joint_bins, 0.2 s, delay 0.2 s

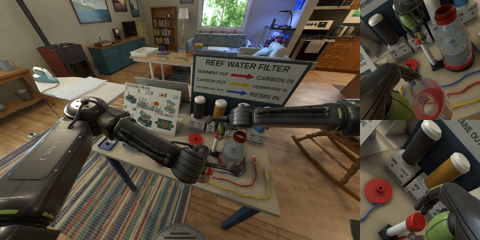R joints 110 46 -123 116 55 -59 85, 496 -201 177, 0 0 -100, 100 -4 0, 40, tips 15 19 124, 23 74 125, 6 74 125, -10 40 66, -21 39 60. L joints 91 8 -100 126 46 -83 112, 327 -101 179, -3 -16 -99, -97 24 -1, 84, tips 15 1 124, 24 -98 126, 5 -98 125, -10 -43 56, -22 -42 51. Torso joints 450. Base. Head 0 42. Camera 97 -12 627, 75 0 -67, 0 -100 -1

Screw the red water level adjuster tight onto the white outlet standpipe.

131 133 122 115 177 161 36 105 128 128 128 128 128 128 128 128 128 128 128 128 128 128 128 128 128 128 128 128 128 128 183 128 128 128 128 128 128 128 128 128 128 128 128 128 128 128 128 128 128 128 128 128
